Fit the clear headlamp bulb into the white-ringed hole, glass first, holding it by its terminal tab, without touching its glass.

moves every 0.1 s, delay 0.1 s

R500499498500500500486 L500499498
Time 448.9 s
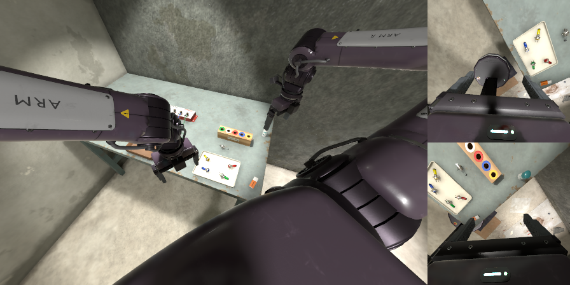C552 R568610359500600500585500553110e603517297 L472615305500600500585500553110e438496252

R495504498501499502500
R488512498503498505472
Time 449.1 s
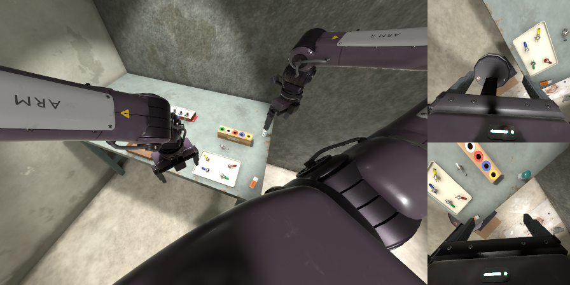C552 R568610359500600500585500553110e603517297 L472615305500600500585500553110e438496252

R479522499505497509500
R471531500507495513470
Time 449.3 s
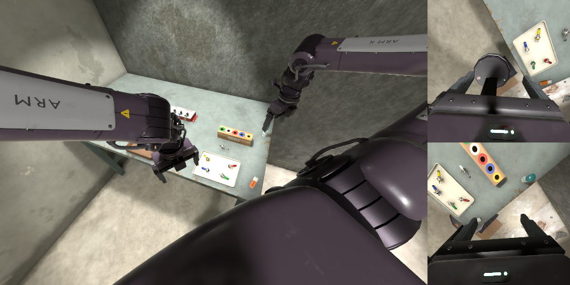C552 R564614359495600502583503555090e604519297 L472615305500600500585500553110e439496252

R465537502507494514500
R462538504506493514484 L499500499
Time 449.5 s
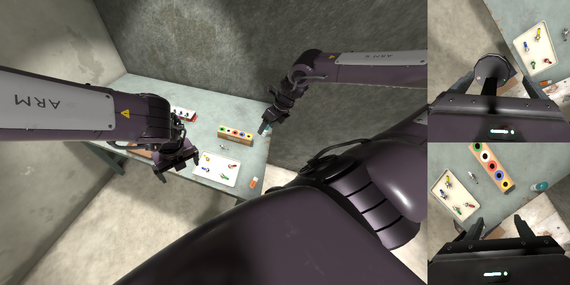C552 R557622360484598507580509559067e607524296 L472614305500600500585500553110e438496253

R460536505505492512500
R459533507505491508485
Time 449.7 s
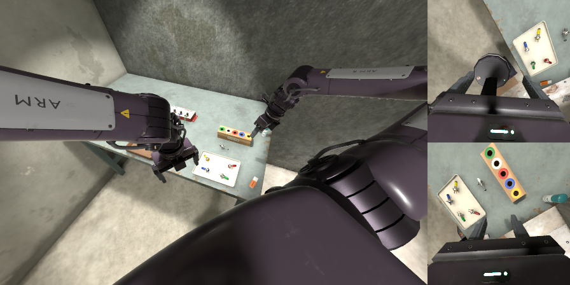C552 R549630361474596509576514564052e608530299 L472615305500600500585500553110e438496253

R460529509503490504500
R463523510501491500500
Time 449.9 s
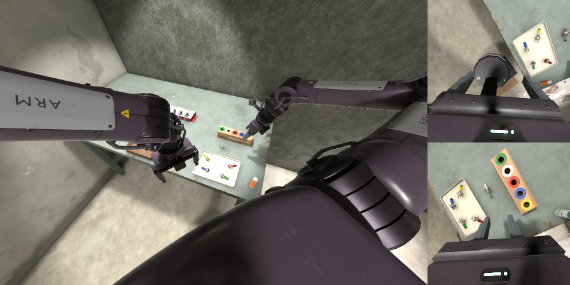C552 R542636362469595510572516568038e608539303 L472615305500600500585500553110e438496253

R465519510501492496486
R465515509500491492500
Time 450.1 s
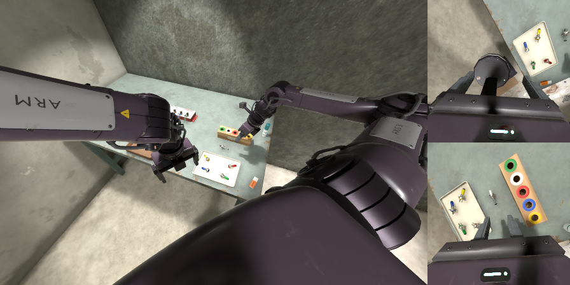C552 R531643366468595508565515574031e606555307 L472615305500600500585500553110e438496252

R463512509498490489500
R467509507498491488500e449523534
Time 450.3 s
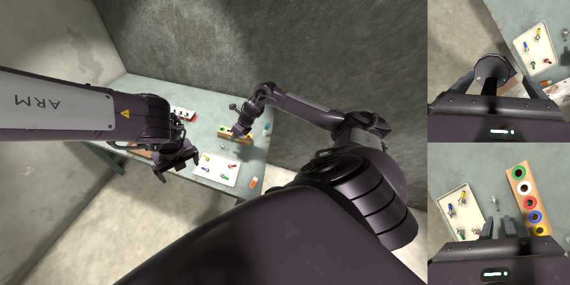C552 R523646368474596505561512579024e598572312 L472615305500600500585500553110e438496252

R474506505499492488500e459492533
R481505506499494488500e463480530 L500499498
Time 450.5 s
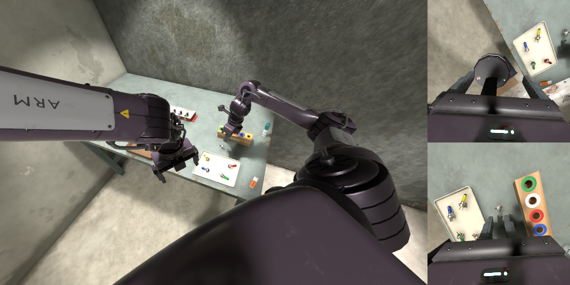C552 R517649369483598502556508582024e587578319 L472615305500600500585500553110e439496252

R483508505498493488500e458480528
R485511505499492488500e457483523
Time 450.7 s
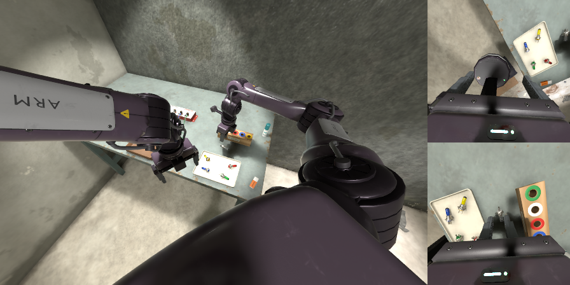C552 R513650371492600500552505585024e579574326 L472615305500600500585500553110e439496252

R490513504500493491500e466489515
R495514501500494495500e477494509
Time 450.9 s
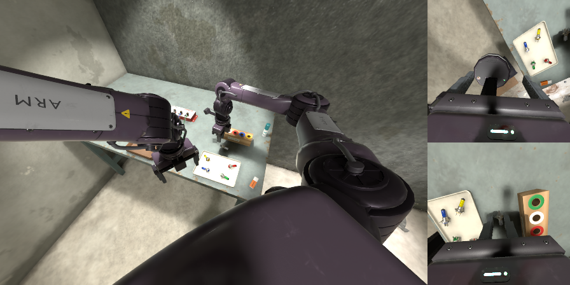C552 R509653372500600499547501588024e570570332 L472615305500600500585500553110e439496252

R499509499500496498500e488499504
R500502498500499499500
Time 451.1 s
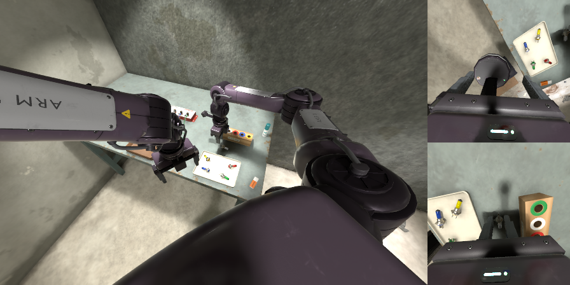C552 R509657372503600498543500590024e566568333 L472615305500600500585500553110e439496252

R501499498
hold
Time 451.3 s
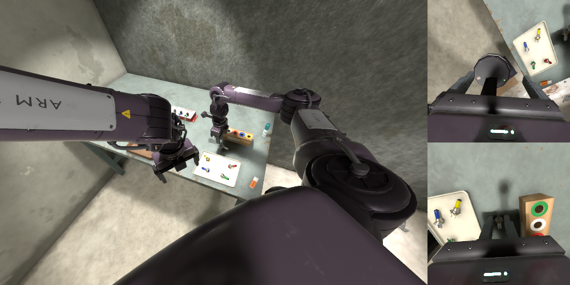C552 R509657373504600498543500590024e564568333 L472615305500600500585500553110e439496252

hold
hold
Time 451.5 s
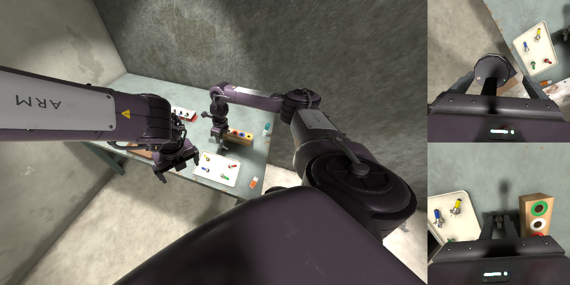C552 R509657373504600498543500590024e564568334 L472615305500600500585500553110e439496252

R499499498
R499498497
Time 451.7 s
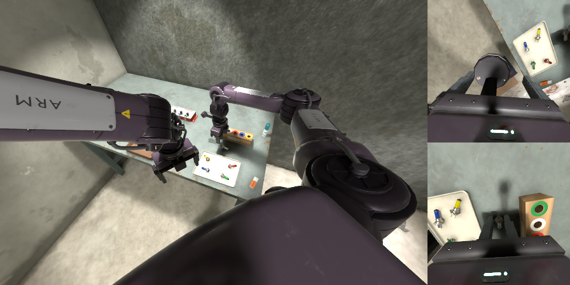C552 R509657373504600498543500590024e564568333 L472615305500600500585500553110e439496252

hold
hold
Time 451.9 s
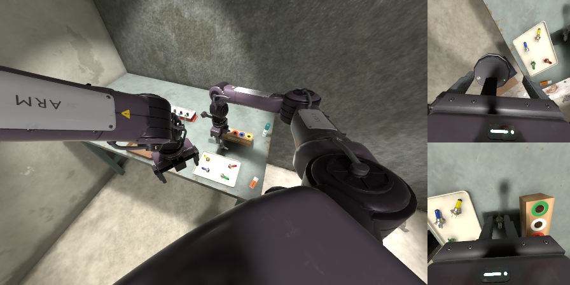C552 R509657372504600498543500590024e564568333 L472615305500600500585500553110e439496252

hold
R500505498
R501511498e497502500
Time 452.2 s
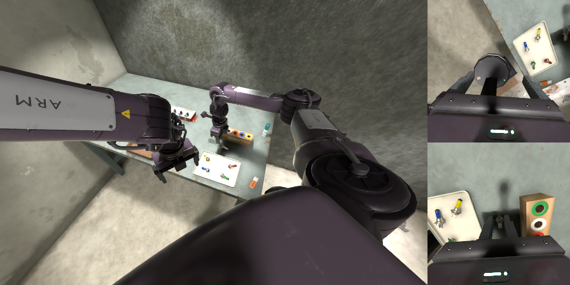C552 R509657372504600498543500590024e564568334 L472615305500600500585500553110e439496252

R501515498e495500501
R501515499e494502501
